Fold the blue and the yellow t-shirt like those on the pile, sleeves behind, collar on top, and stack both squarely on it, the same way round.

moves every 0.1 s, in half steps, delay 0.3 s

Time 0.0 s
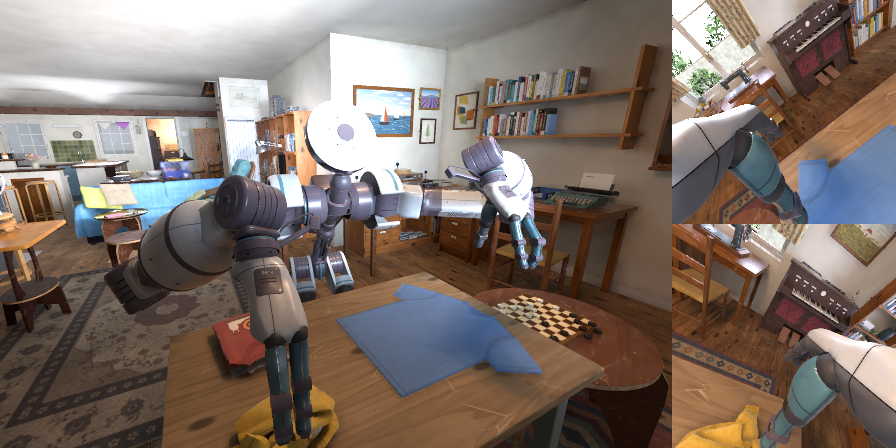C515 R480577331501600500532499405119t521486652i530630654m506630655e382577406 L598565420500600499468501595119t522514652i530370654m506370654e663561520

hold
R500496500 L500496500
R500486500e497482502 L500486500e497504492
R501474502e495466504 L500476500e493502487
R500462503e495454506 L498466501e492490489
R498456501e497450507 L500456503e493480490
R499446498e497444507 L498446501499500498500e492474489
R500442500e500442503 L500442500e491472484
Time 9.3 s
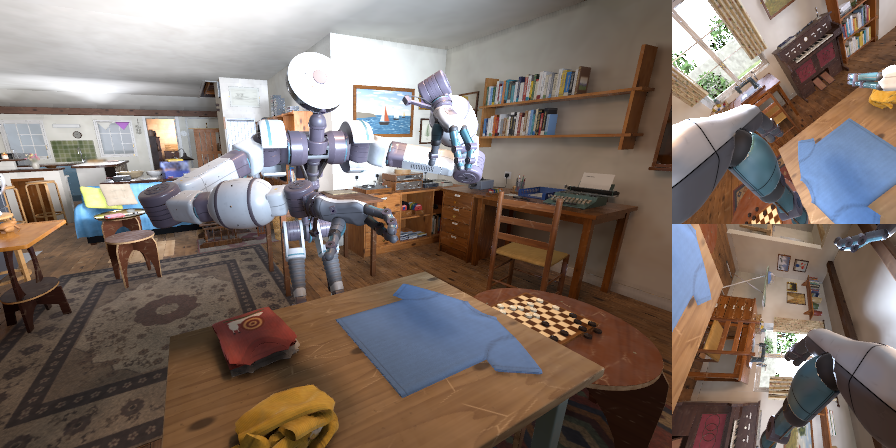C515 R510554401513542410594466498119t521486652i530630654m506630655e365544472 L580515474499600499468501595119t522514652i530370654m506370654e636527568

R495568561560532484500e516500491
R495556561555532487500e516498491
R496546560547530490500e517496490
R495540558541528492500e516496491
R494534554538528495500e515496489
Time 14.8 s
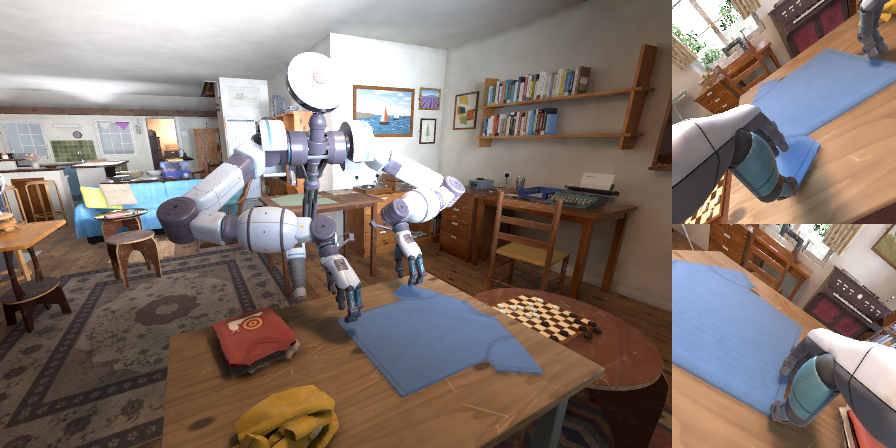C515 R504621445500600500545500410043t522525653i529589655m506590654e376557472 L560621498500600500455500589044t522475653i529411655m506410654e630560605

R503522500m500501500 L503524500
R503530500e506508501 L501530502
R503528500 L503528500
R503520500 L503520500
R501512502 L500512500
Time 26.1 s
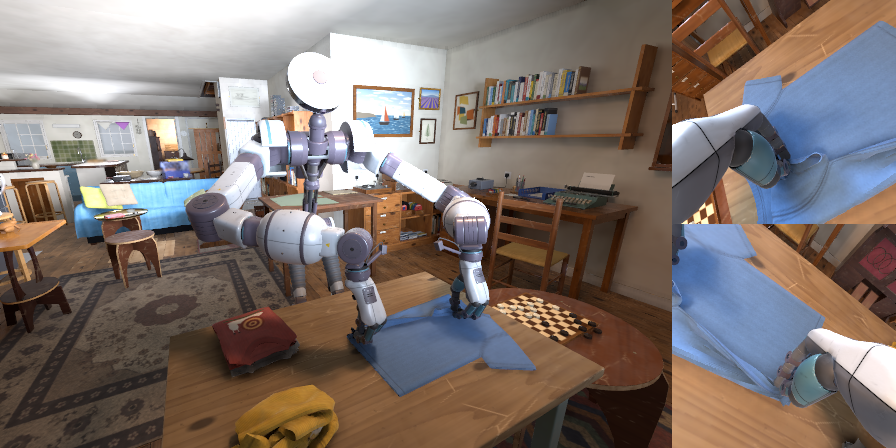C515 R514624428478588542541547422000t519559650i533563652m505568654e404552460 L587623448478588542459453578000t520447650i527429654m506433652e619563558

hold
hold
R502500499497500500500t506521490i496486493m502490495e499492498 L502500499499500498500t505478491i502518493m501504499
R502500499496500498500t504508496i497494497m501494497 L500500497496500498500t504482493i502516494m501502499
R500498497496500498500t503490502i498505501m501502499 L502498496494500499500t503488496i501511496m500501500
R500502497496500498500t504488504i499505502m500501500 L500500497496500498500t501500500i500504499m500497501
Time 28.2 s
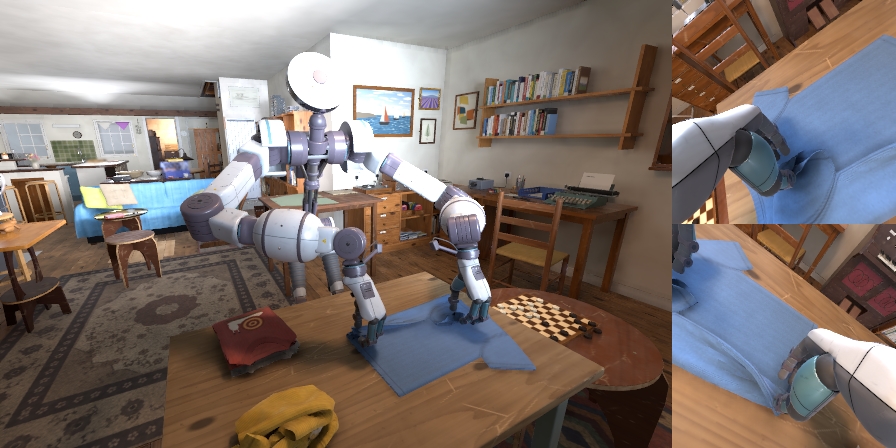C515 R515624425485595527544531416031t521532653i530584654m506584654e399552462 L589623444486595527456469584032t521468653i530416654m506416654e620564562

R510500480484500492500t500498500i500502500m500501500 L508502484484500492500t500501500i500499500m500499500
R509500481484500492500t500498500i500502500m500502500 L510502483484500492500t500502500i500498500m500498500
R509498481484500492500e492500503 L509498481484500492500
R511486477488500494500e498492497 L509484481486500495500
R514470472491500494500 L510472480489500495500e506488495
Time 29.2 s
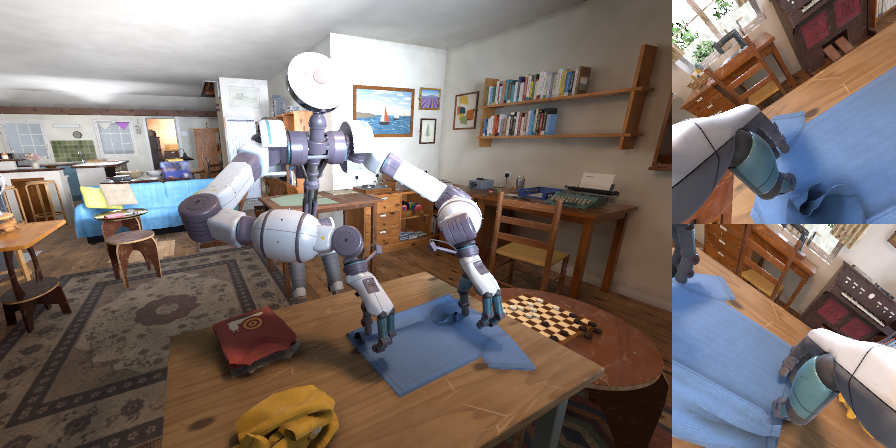C515 R522618412498600504546504411037t521529653i530587654m506587654e399551461 L595617432498600503454496589037t521470653i530413654m506413654e621563564

R504492495 L503492493
hold
hold
hold
hold
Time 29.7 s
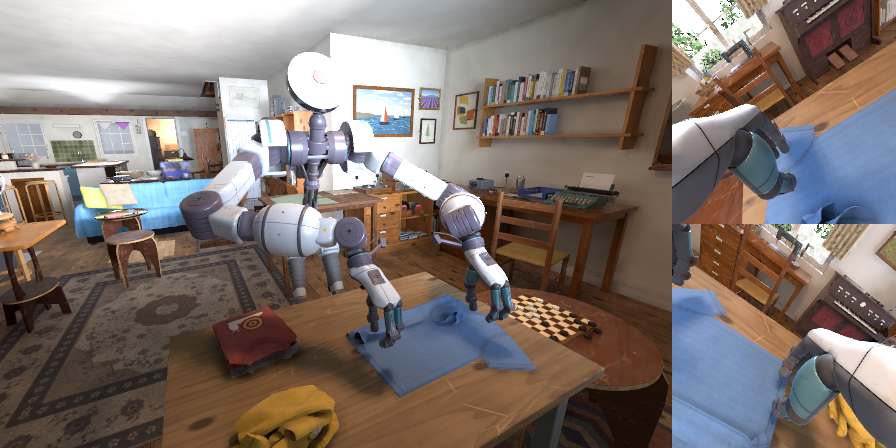C515 R525612407500600500546500411037t521529653i530587654m506587654e400550460 L597612429500600500454500589037t521470653i530413654m506413654e621562563

R501500502
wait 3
R484504526 L487502527
R468508551e458502511 L473506552
R459508562e451502514 L465508565
R459504559e452504515 L465506565
R461510558e456506517 L467510563
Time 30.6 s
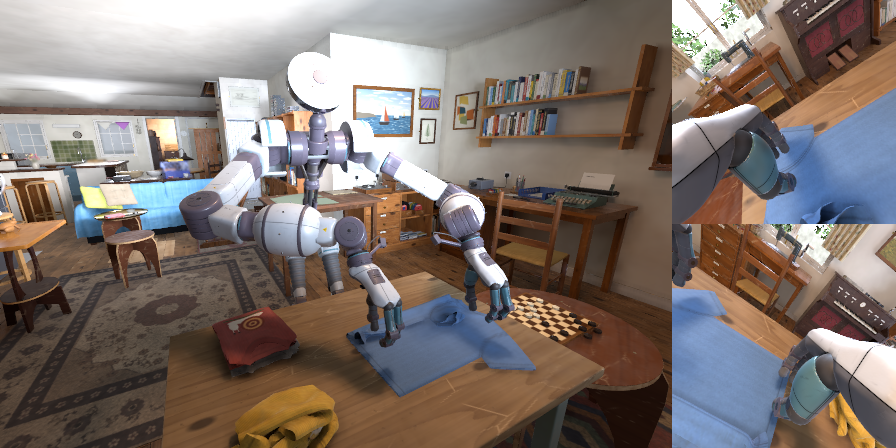C515 R523613411500600500546500411037t521529653i530587654m506587654e396551462 L595613432500600500454500589037t521470653i530413654m506413654e623563567

R462512557e457506519 L467512561
R463510559e459506518 L469510560
R462512557e461506518 L469512560
R471522546 L472524553
R484530529 L478532541
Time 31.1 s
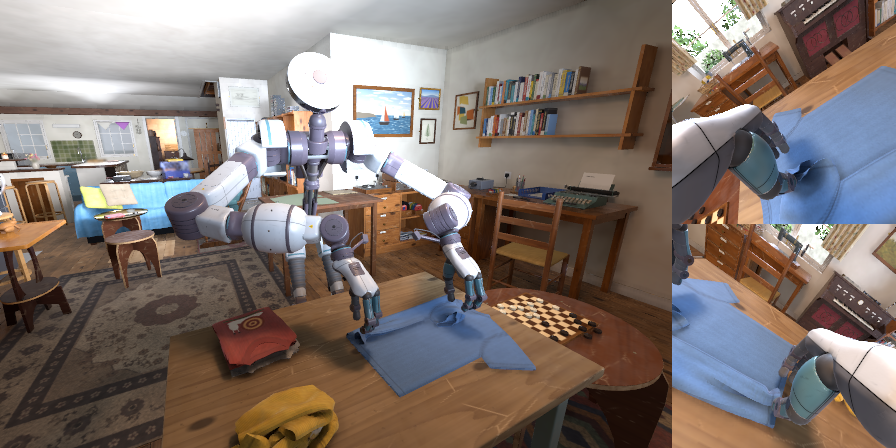C515 R512615426500600499546499411037t521529653i530587654m506587654e383552466 L586615449500600499454501589037t521470653i530413654m506413654e626563578

R489540523 L481544536
R492538516 L485540531e501506519
R500526500 L494526509
R508514484 L506514488
R514508472 L513506473
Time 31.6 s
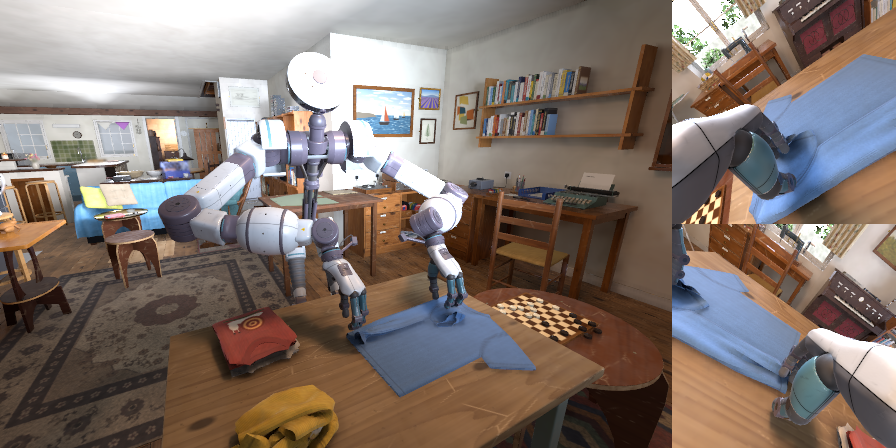C515 R506622436500600500546500411037t521529653i530587654m506587654e378556470 L580622461500600500454500589037t521470653i530413654m506413654e626565586

R515510469e519496491 L514508472
R516506471e519494489 L517504468
R514500472 L519500464
R513502473 L519500464
R514500472 L520500463
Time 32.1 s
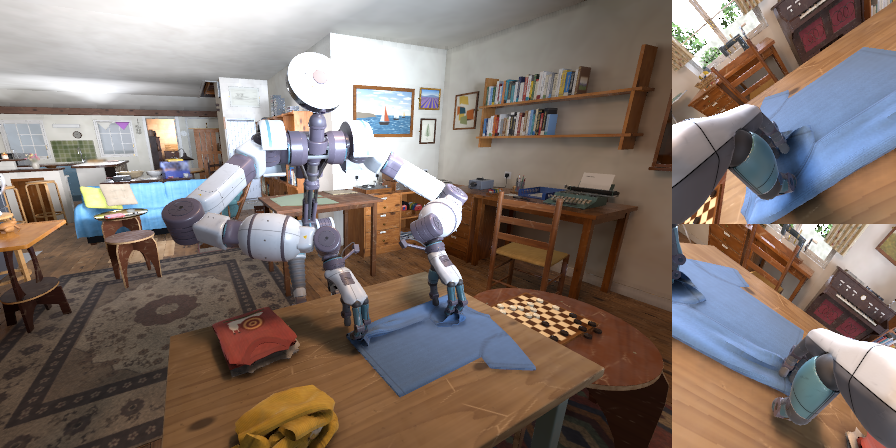C515 R509626431500600500546500411037t521529653i530587654m506587654e382556469 L582626457500600500454500589037t521470653i530413654m506413654e625566583

R514500472 L520500463
R516500471 L519500461
R514500472 L520500463e494496475
R514502472 L520502463e494496475
R514500472 L519498461e494498475
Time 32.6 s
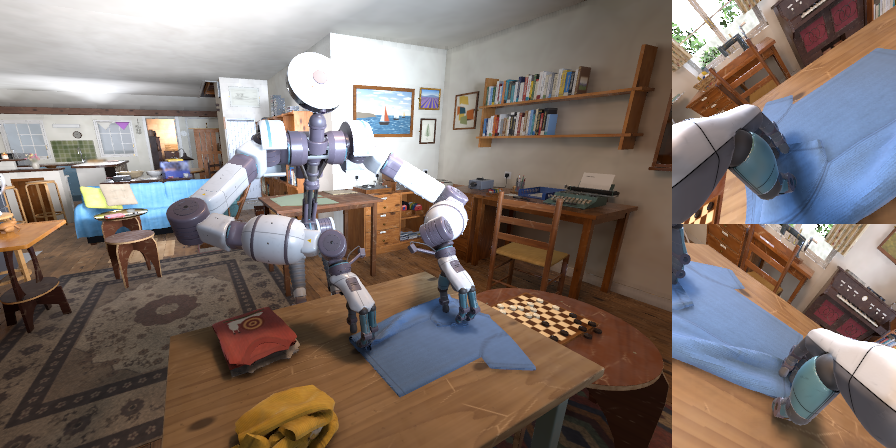C515 R513626424500600500546500411037t521529653i530587654m506587654e387556467 L587626447500600500454500589037t521470653i530413654m506413654e623567576

R514502472 L519502464e491502474
R515500469 L520500463e492500476
R516498471 L520498463
R514500472 L519500464
R513500473e519492491 L518500467
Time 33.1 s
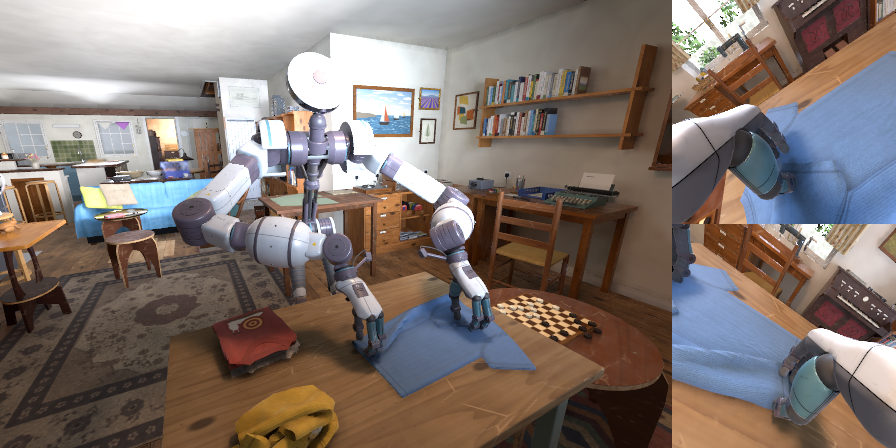C515 R517626416500600500546500411037t521529653i530587654m506587654e392556465 L592626437500600500454500589037t521470653i530413654m506413654e621567569

R508500484 L511500477
hold
hold
hold
R500500500
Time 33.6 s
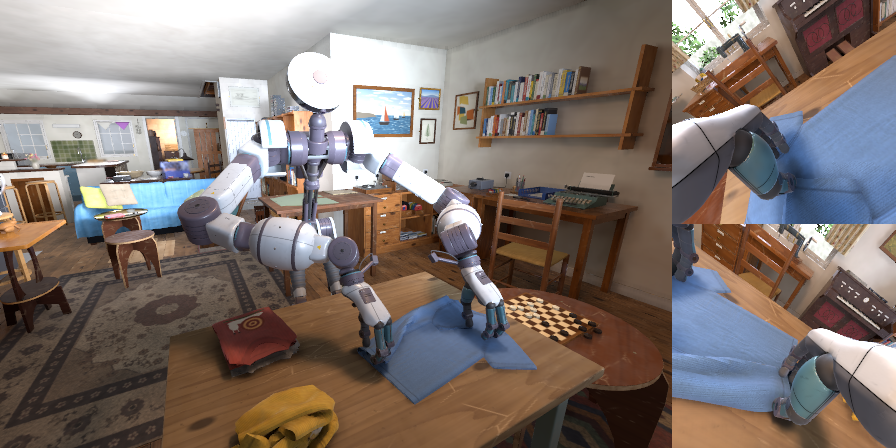C515 R520626410500600500546500411037t521529653i530587654m506587654e396555463 L596626430500600500454500589037t521470653i530413654m506413654e619567564

hold
hold
R510490480t501500500m500499500 L509490481
R521480460t501501500i500499500 L517478463i500501500m500501500
R527474448t501504500 L521472450500498500500
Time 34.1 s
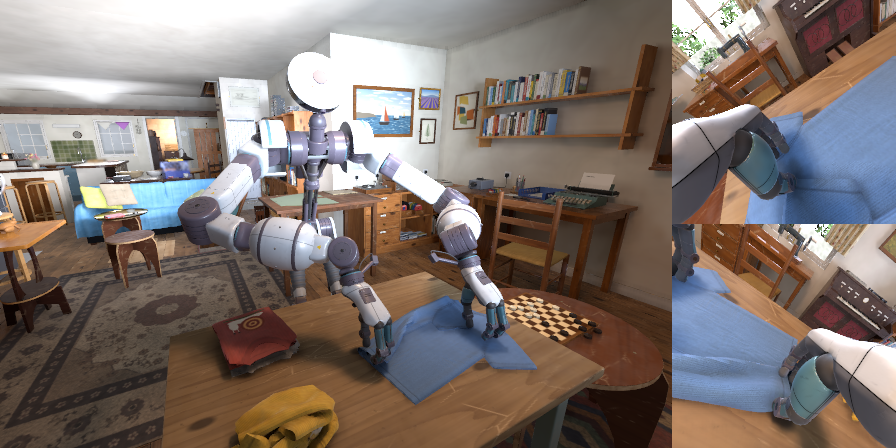C515 R520626410500600500546500411037t521529653i530587654m506587654e396555463 L596626430500600500454500589037t521470653i530413654m506413654e619567564

R525478450500498500500t501509498i499495499m500498499 L521478450t500499500
R525476452t501515497i499492498m500496499e537480486 L519476451
R523474454t500498500i500500501m500500501e537478486 L519476454
R523486461t499493502m500501501 L517488455
R518506470 L517506458
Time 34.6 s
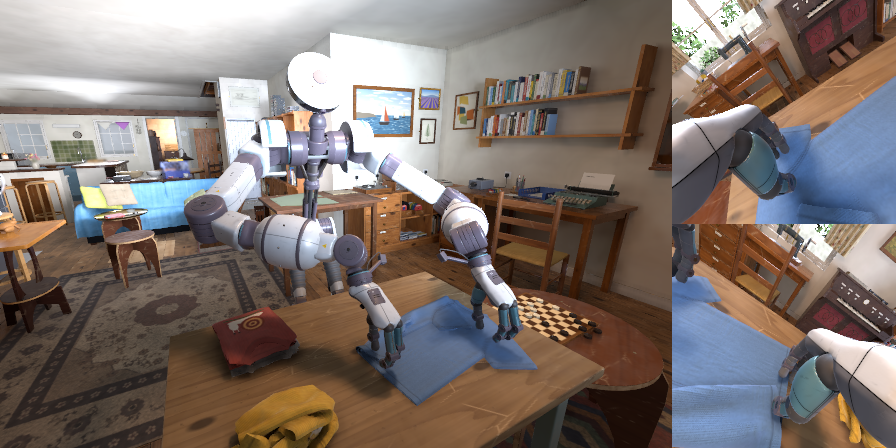C515 R526621400500600500547500412029t522535652i530584654m506585654e405552460 L601621419500600500453499588036t521470653i530414654m506414654e616565555

R518510470i500502500 L517510455e483494463
R515508469 L517508455
R517510473 L515510457
R514510475 L515508459
R510504483 L510504473
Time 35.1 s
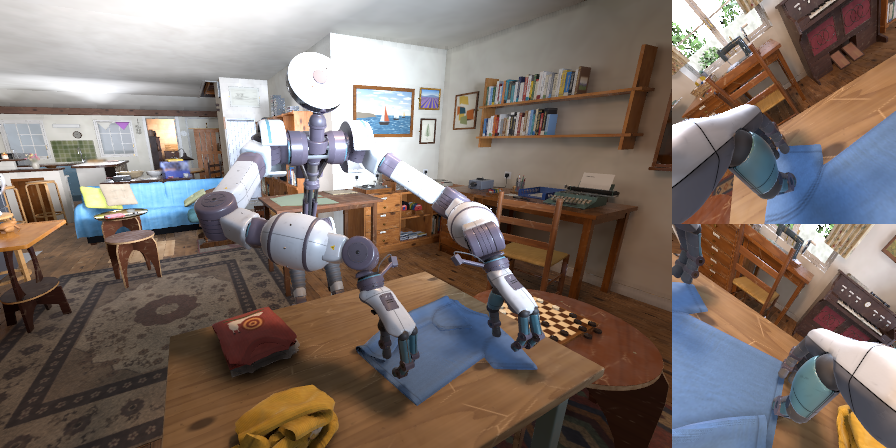C515 R531620390500600500547500412034t521531653i530585655m506585655e413550459 L606620407500600501453499588035t521470653i530414654m506414654e611562544

hold
hold
R500500503
hold
hold
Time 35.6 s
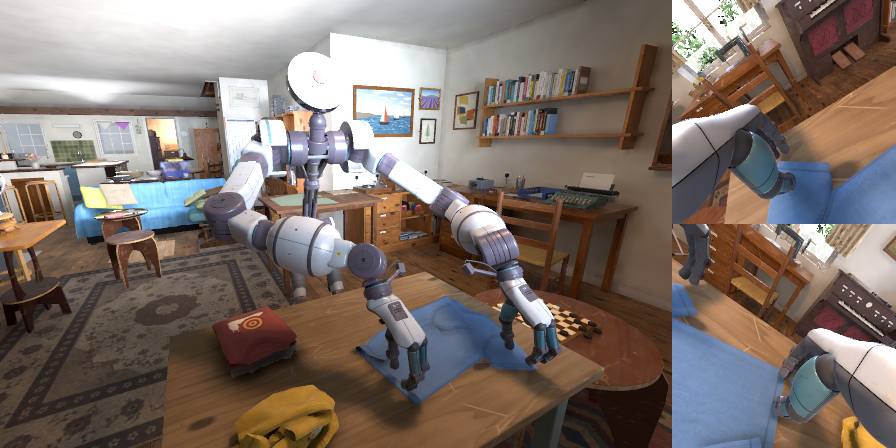C515 R534622386500600500547500412034t521531653i530586655m506586655e417551459 L608621400500600500453499588035t521470653i530414654m506414654e608562539

R497502520502496503500
R494504539505492504500e482494499
R492504550507490503500
R492504550508490504500
R494506549508490504500
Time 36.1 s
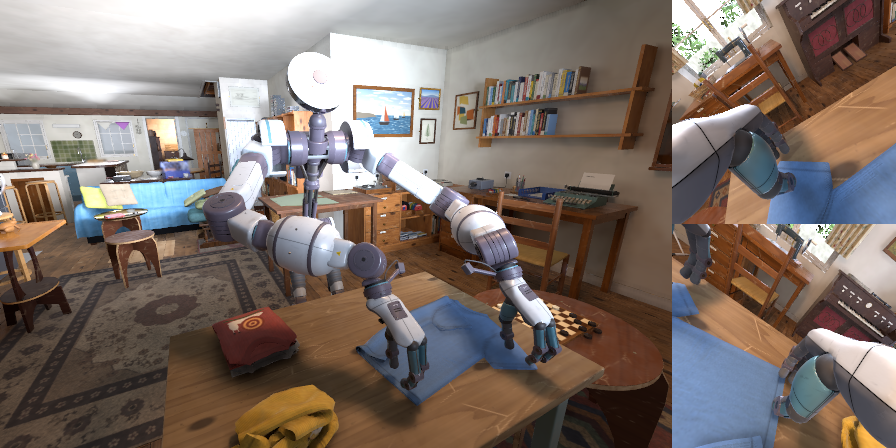C515 R533622389499600501549502413034t521531653i530586655m506586655e415551459 L608621401500600500453500588035t521470653i530414654m506414654e608562539

R493506542508492504500
R496510528505494504500
R500512510
R500514500
R502514499
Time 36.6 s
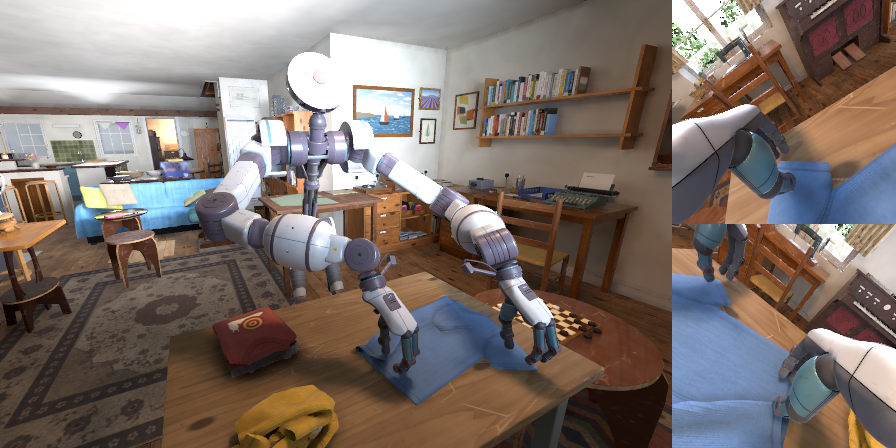C515 R531623401495600507556508417034t521531653i530586655m506586655e411551459 L608621401500600500453500588035t521470653i530414654m506414654e608562539

R500516500
R500514500
R500510500
hold
hold
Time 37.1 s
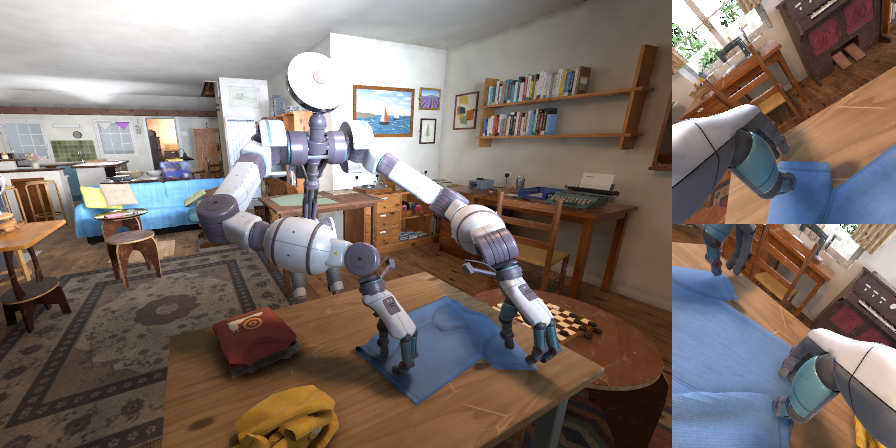C515 R531627402495600507556509418034t521531653i530585655m506585655e411553460 L608621401500600500453500588035t521470653i530414654m506414654e608562539

hold
R497508502t500498500i500503500m500503500
R496508505t500499500m500502500
R496506505500500500500t500496500i500506501m501506500
R496506505t500499500i500503501m501503500e494496499
R495508506t500495500i500507501m501506500
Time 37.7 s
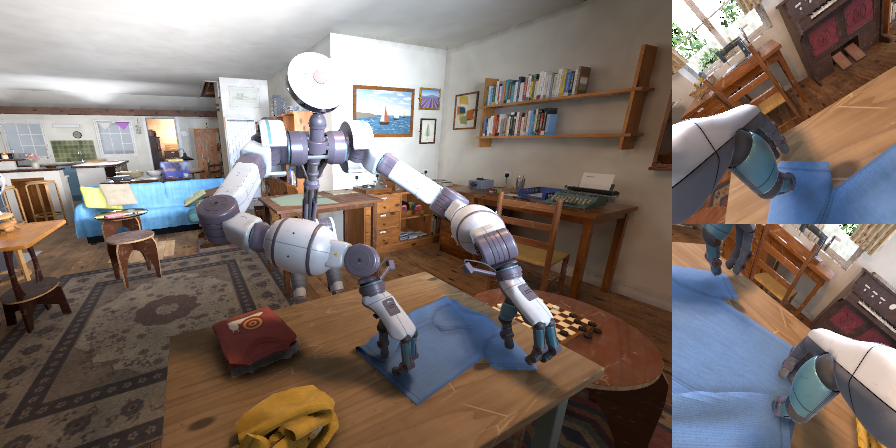C515 R531627402495600506556508418035t521530653i530585654m506586654e411553460 L608621401500600500453500588035t521470653i530414654m506414654e608562539

R496508505500500500500t500498500i501504500m500502500
R496508505t500495500i501507500m499504500
R496508505t501499500i501505500m499500500
R496508505t501495500i500508500m499504500
R496508505500500500500t501497500i500505500m500502500
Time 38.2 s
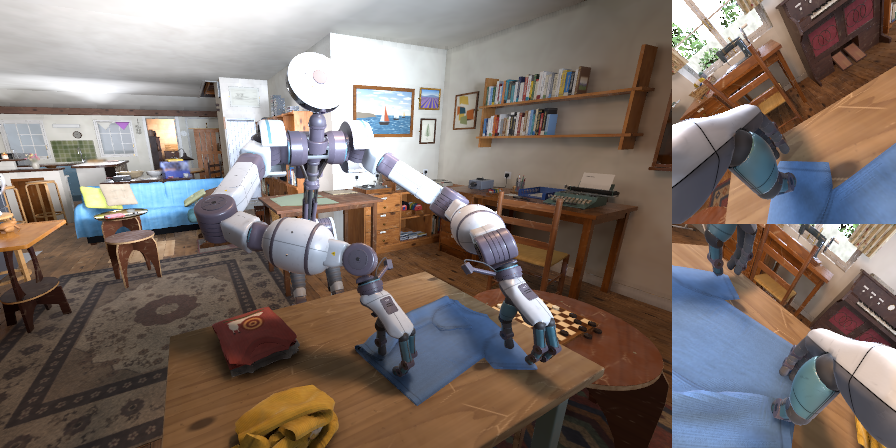C515 R530627403496600505556506418044t521526653i530591655m506592654e409553460 L608621401500600500453500588035t521470653i530414654m506414654e608562539

R496508505t500493500i500508500m500506500
R496508505t500495500i500505501m500503501
R496508505t500492499i500508500m500506500
R495508504t500495500
R495508504500500500500t500492500i500509500m500507500
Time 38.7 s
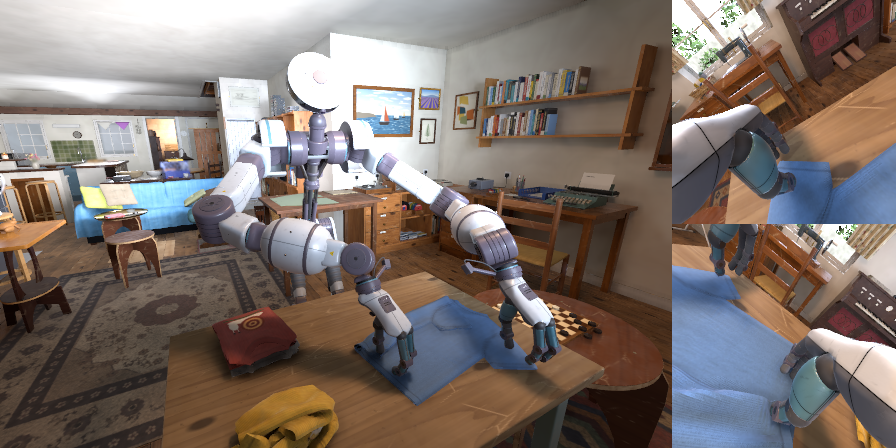C515 R530627404497600504556505418053t522522653i530596654m506595654e408553460 L608621401500600500453500588035t521470653i530414654m506414654e608562539

R496508505t500496500i500509500m500508500
Rt500498500i500508500
hold
hold
Rt500505500i500498500m500500501
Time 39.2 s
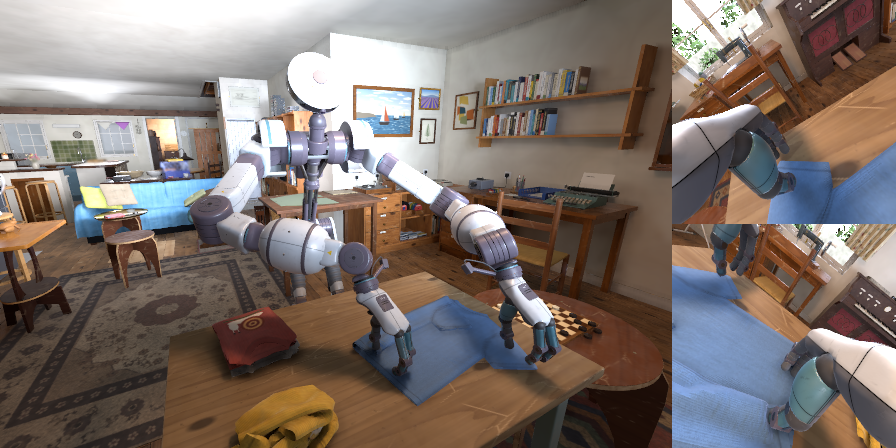C515 R529627405497600503557504418071t521513653i530605654m505604654e406554461 L608621401500600500453500588035t521470653i530414654m506414654e608562539

Rt501511499i500492500m500497500
R499506498t501517499i500488500m500495500
Rt501515499i500488500m500494500
Rt500507500i500493500m500495500
Ri500496500m500495500
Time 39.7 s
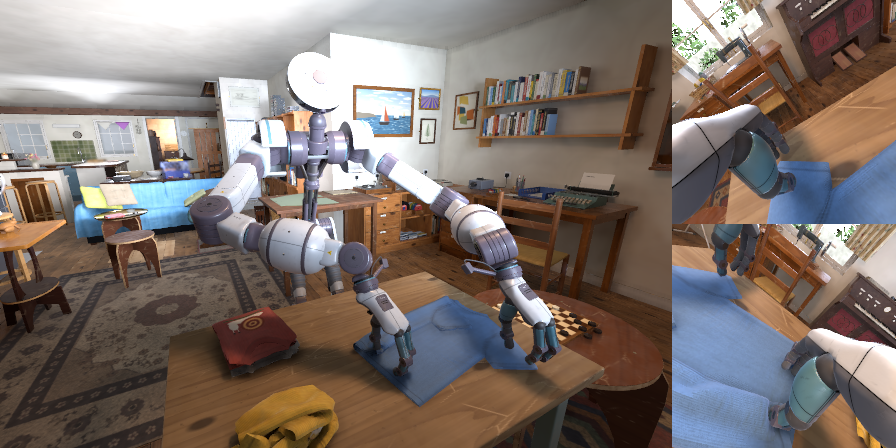C515 R529627405497600503557504418060t522522652i530601654m506604654e406554461 L608621401500600500453500588035t521470653i530414654m506414654e608562539

Rt499499500m500496500
Rt499498500
hold
hold
Rt500498501
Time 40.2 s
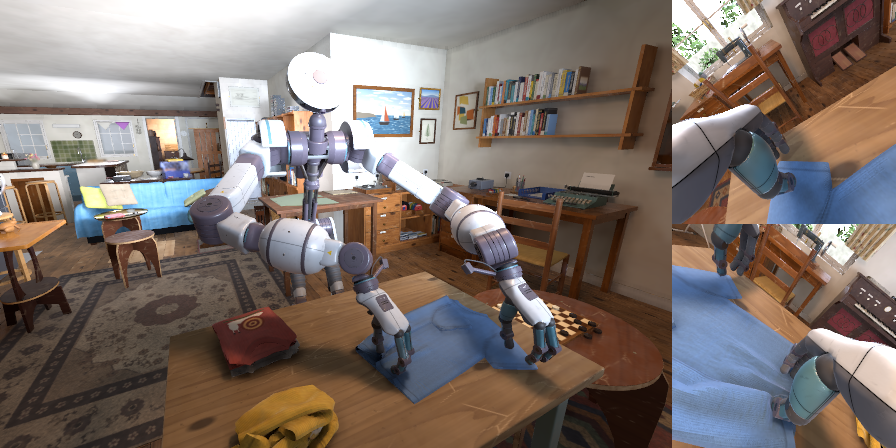C515 R529627405497600504556505418047t522528652i530595654m506596654e406554461 L608621401500600500453500588035t521470653i530414654m506414654e608562539

Rt500498501i500500501
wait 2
Ri500499500m500499501
hold
Rt500498500i501500500
R497508502t500493500i500504500m500504500
R495508504t500495500i500502500m500501500
R496508505500500500500t500492500i500505500m500504500
R495508504t500497500i500501500m501500500
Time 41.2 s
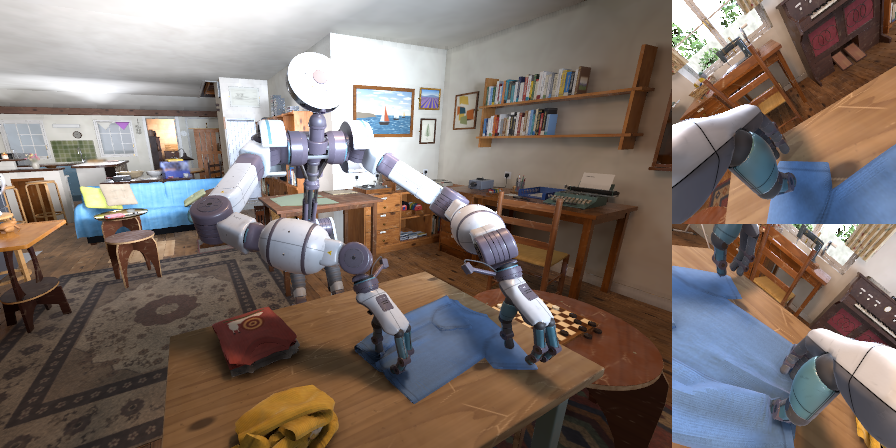C515 R529627405497600504557504418049t521526653i530594655m506595655e406554461 L608621401500600500453500588035t521470653i530414654m506414654e608562539

Rt500493500i500505500m500504500
R497506502t500496500i500502500m500501500
R496506505t500492500i500506500m500505500
R496506505t500496500i501504500m500503500
R496506505500500500500t500493500i501507500m500506500
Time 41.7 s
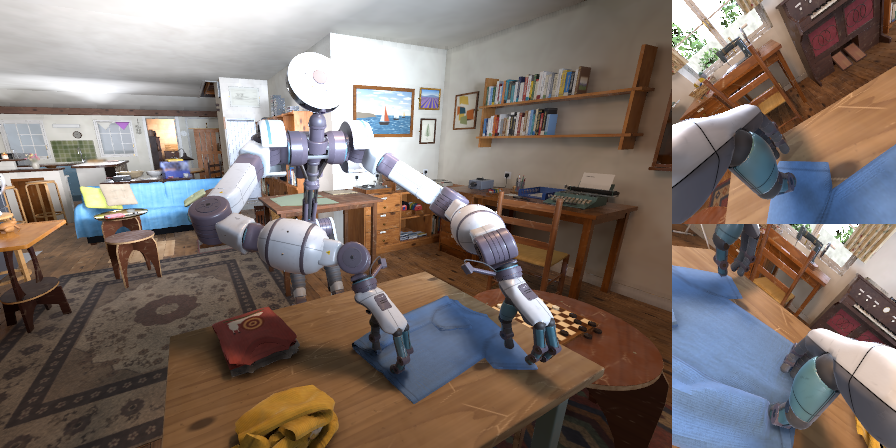C515 R528627406498600503557504418061t521517653i530599655m506599654e405554461 L608621401500600500453500588035t521470653i530414654m506414654e608562539

Rt500496500i501505500m500504500
R497506502t501493500i500508500m500507500
R497506502t501496500i500505500m500505500
R495506504t501493500i500508500m500508500
R498506504500500500500t500496500
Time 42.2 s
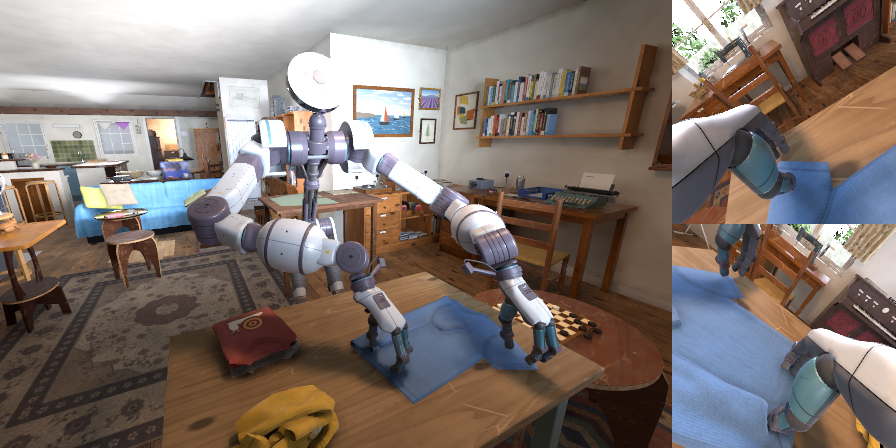C515 R528627407498600502557503418075t521510653i530605654m506605654e404555462 L608621401500600500453500588035t521470653i530414654m506414654e608562539

R498506504t500493499i500509499m500509500
Rt500491499i500511499m500511500
R498506501t500487499i500514499m500514500
Rt500489499i499509500m500512500
Rt500497500i500499501m500509500
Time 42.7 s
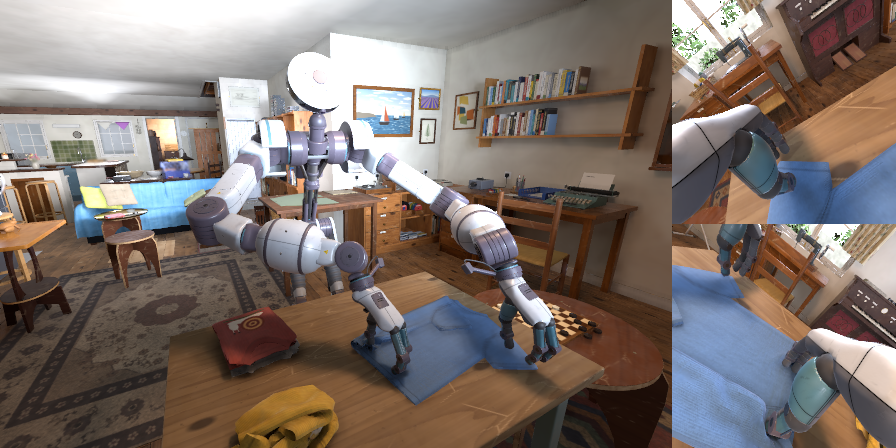C515 R527628408499600502557502418092t522502653i530615654m506614654e402555462 L608621401500600500453500588035t521470653i530414654m506414654e608562539

Rt500503501i500494501
Rt500511502i500493502m500497501
Rt500518503i500490502m500492501
R500502500t500525502i499486502m500489501
R500490500500500500500
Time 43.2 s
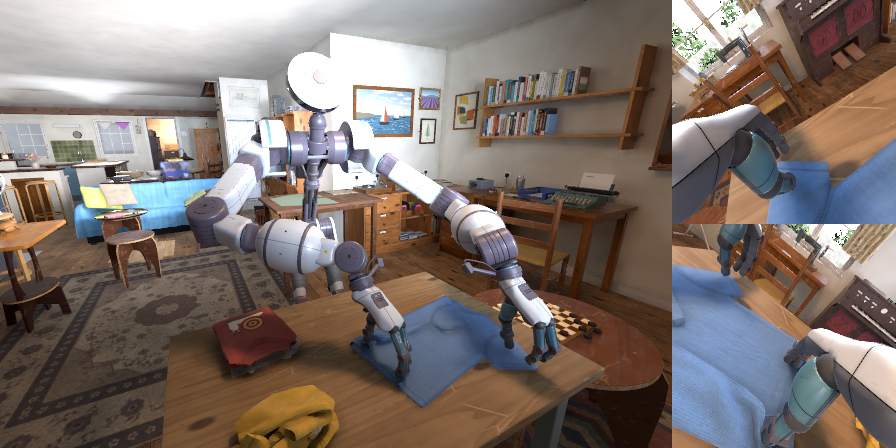C515 R527628408499600501557502418110t522493653i530621654m506626654e402555462 L608621401500600500453500588035t521470653i530414654m506414654e608562539

R500478500t500511500i500493500m500494500
R500468497499502498500t500501499m500496500e495482494
R501468494499502498500t500496499i500501499
R506482488499500498500t500492499i500503499m500499500
R511496482t500490499i500504499
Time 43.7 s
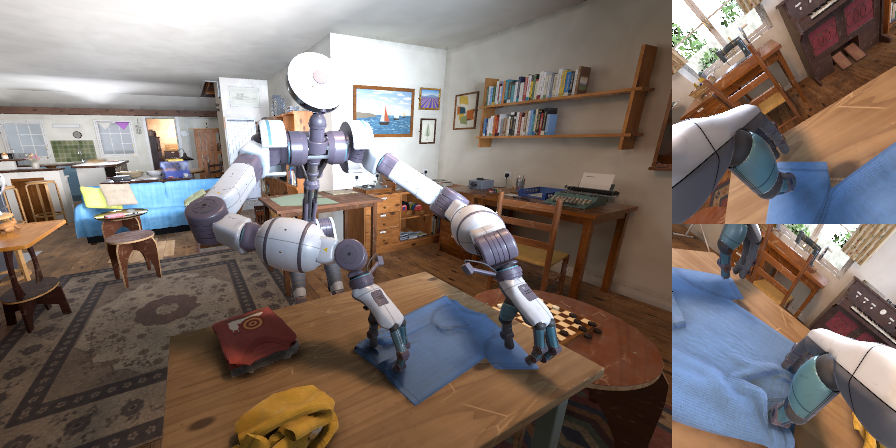C515 R527624408499600501557501418072t522518655i529607656m506614655e402553461 L608621401500600500453500588035t521470653i530414654m506414654e608562539

R514502475t500489499i500505499m500501500
R514500475t500495499i500501499m500498500
R514500478
R511502477t500502500i500499500
R512502476t500503500i500497500m500496500
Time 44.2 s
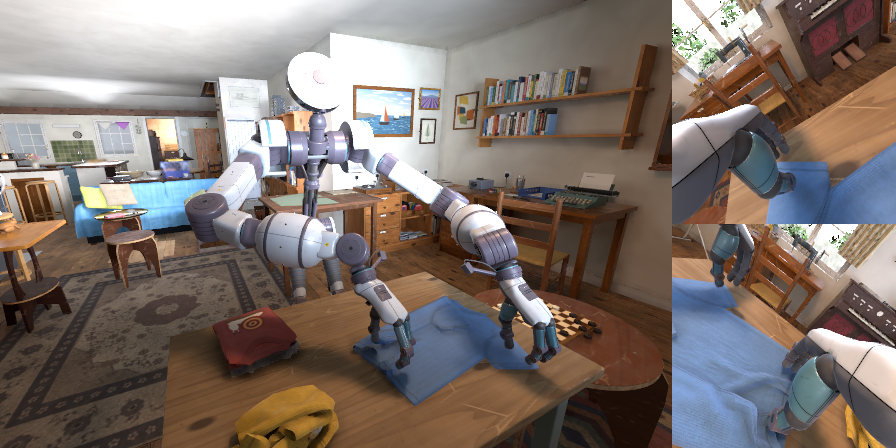C515 R529621403500600500556500417086t522506654i529612655m506613655e405552460 L608621401500600500453500588035t521470653i530414654m506414654e608562539

R514502478t500505500i500496500m500499499
R512500476t500517499i500489500m500495499e521492495
R511500475t500502500i500498500m500498500e521492495
R512500476t500502500i500497500m500495500e521494495
R514502478t500499500i500497500m500495500
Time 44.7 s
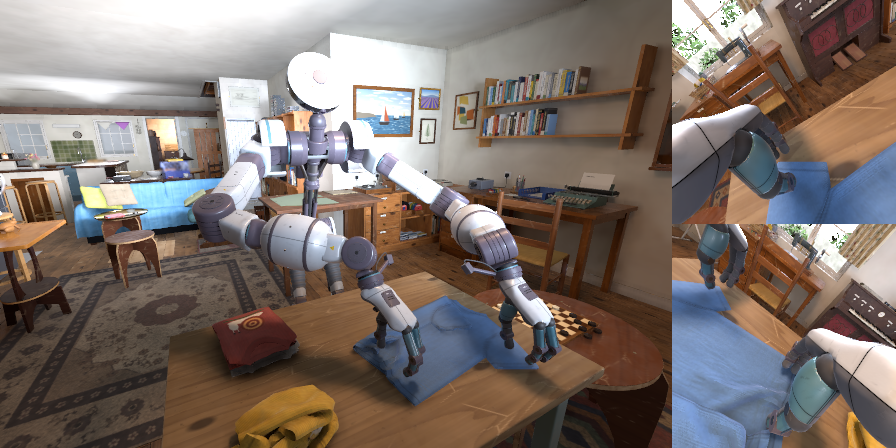C515 R533621397500600501556501417078t522509653i529608654m506609654e411551459 L608621401500600500453500588035t521470653i530414654m506414654e608562539

R512500476t500503500m500495500
R512500476t500504500i500495500m500495500
R514502478t500504500i500495500m500495500
R514500478t500504500i500495500m500495500
R512500476i500495500m500496500
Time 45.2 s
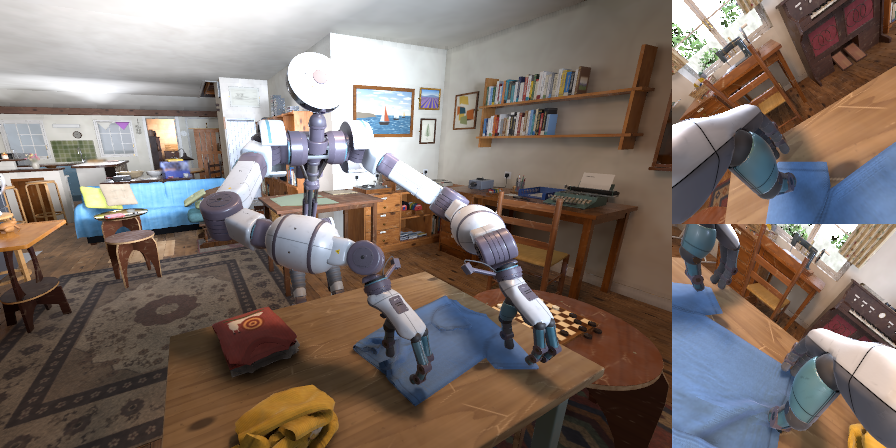C515 R536621391500600501556501417065t522516653i529601655m506602654e417550458 L608621401500600500453500588035t521470653i530414654m506414654e608562539

R512502476t500503500i500495500m500496500
R512502476t500503500i501495500m500496500
R512500476t500505500i501495500m500494500
R512498476t500508500i500495500
R511500477t500504500i500495500m500496500
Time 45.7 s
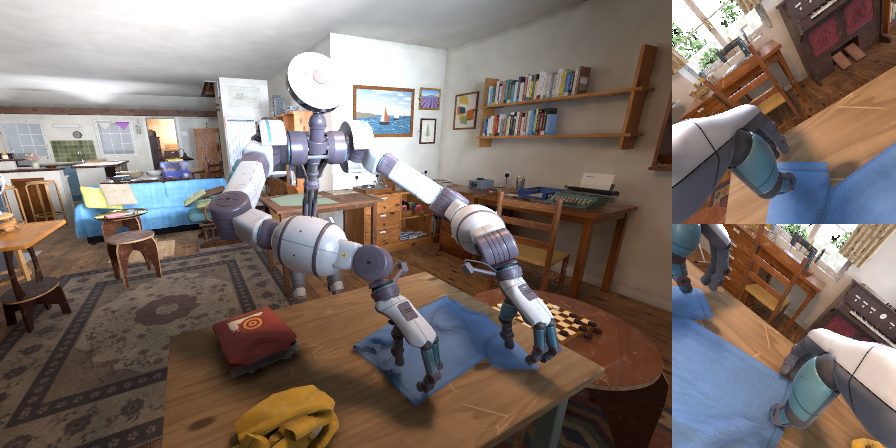C515 R540622385500600501556501417053t522521653i529593655m506595654e423550458 L608621401500600500453500588035t521470653i530414654m506414654e608562539

R508500487t500503500m500496500
Rt500503500m500496500
Rt500508499i500495499m500498500
Rt501519496i500487497m500495499
R498502501t499500500i500501500m500499500 L501502502500498500500
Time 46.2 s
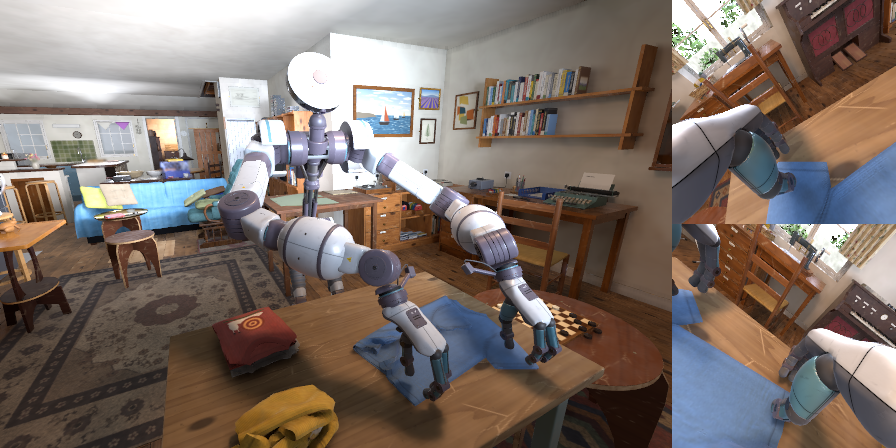C515 R543622380500600501556501417039t522527653i530586655m506588654e428550458 L608621401500600500453500588035t521470653i530414654m506414654e608562539

R496510501i500504501 L507510500500494500500
R493518500e496500501 L513518501500488500500
R491520501498502501500t500496501 L516520501500486500500
R493518500i500501500 L513518501499488498500
R495518504500500500500 L508518501
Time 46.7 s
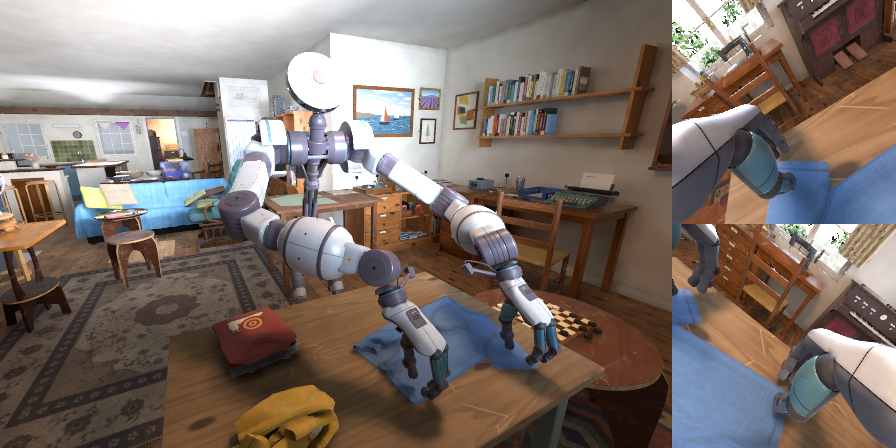C515 R542623380500600500556500417032t521532653i530584654m506585654e428550458 L609622401500600500450500587035t521470653i530414654m506414654e607563539

R498514501 L503516500500498500500
R500512500 L500514500
R500514500 L497514500
hold
R500508500 L500506500
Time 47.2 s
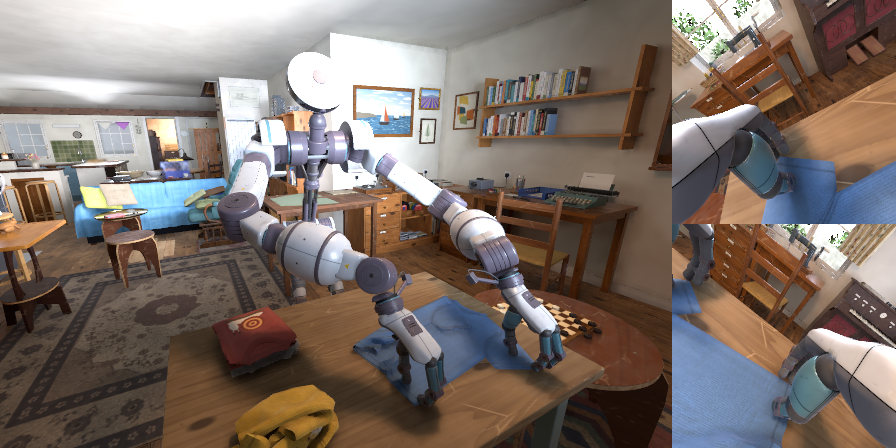C515 R540627380500600500556500417035t521530653i530585654m506585654e427552459 L612627401500600500444500583035t521470653i530414654m506414654e606565539

Lt501501500
Rt501500500
hold
Rt501502500i500498500m500499500 Lt501499500i500502500m500502500
Rt501505499 Lt501496500i500503500
Rt502513497i500492498m500497499 Lt502487497i500508498m500504499
Rt502521495i500488497m500494499 Lt502479495i500513497m500506498
Rt502523494i499486496m500493498 Lt502479494i500512497m500507498
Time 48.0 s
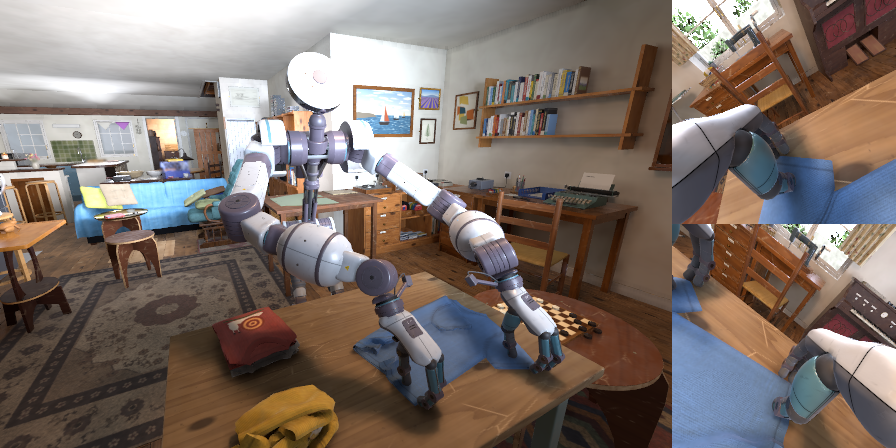C515 R541628380500600500556500417034t521530653i530585654m506585654e428552459 L611628401500600500444500583033t521469653i530415654m506415654e605565538

Rt502519494i499488496m500493498 L500502500t501487496
R498502501t501509498i500493499m500495499 Lt500497500m500503500
Rt500500501i500498501m500498501 Lt499504502i500499501m500501501
Rt500496502i500500501m500500501 Lt499507503i500497501m500500501
Rt499495502m500500501 L500502500t499507503i500497502m500500501
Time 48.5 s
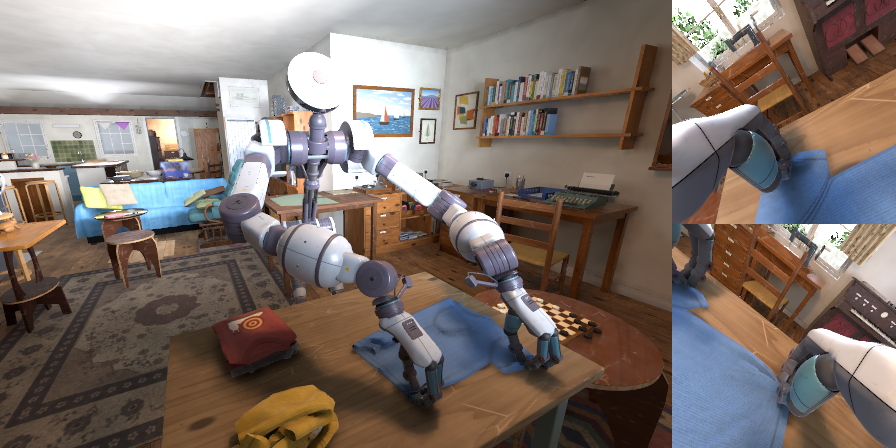C515 R541629380500600500556500417001t523553648i529572651m506577652e427552459 L611628401500600500444500583001t523447648i530428652m506423652e606565539

Rt499494503i500502501m500500501 Lt500506502i500497501m500499501
Rt499491502i500504501m500502501 Lt500507502i500496501m500498501
Rt499488503i500507502m500504501 L498502501t500510502i500495501m500497501
Rt499488503i500507502 Lt499509502i500495501m500497501
Rt500489503i501507502 L500504500t499509502m500497501
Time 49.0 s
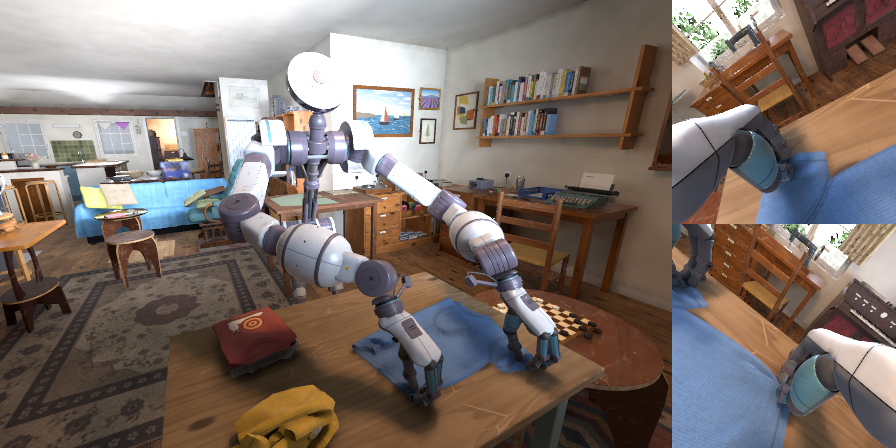C515 R540628380500600500556500417004t522549650i529572652m506576653e427552459 L611628401500600500444500583009t522454651i530425653m506423653e606565539

Ri501504501m500499500 Lt500505502
Lt500500501m500499500
R498508501 Lt500498500
L500506500t501494499i500503500m500502500
Rt501495500i500499500 Lt501491497i500505499m500503499
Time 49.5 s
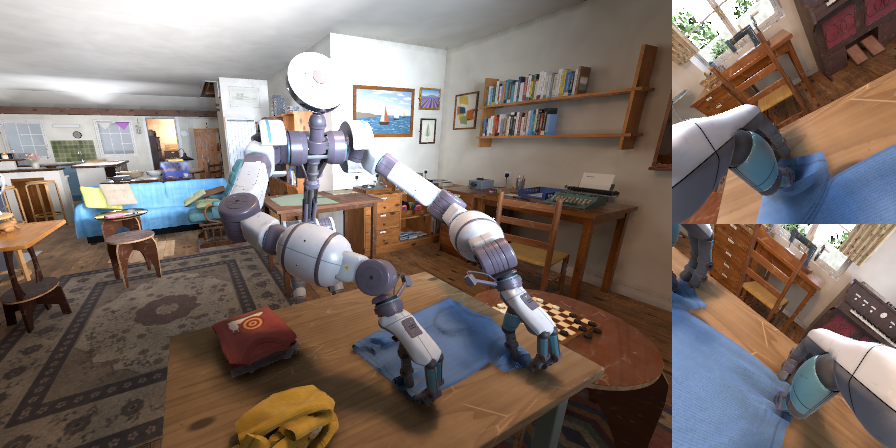C515 R540628380500600500556500417021t521538653i530580655m506579654e427552459 L611628401500600500444500583023t521463654i530420654m506420654e606565539

Rt501499500i500497500m500499500 Lt501489497i500507498m500504499
Rt501505499i499496499 Lt501485495i499510497m500506498
Rt501514497i499492498m500497499 L500502500t501488496
Rt502522494i499487496m500495498 Lt501491497
Rt502521493i500488496m500494498 Lt501497500i500502500
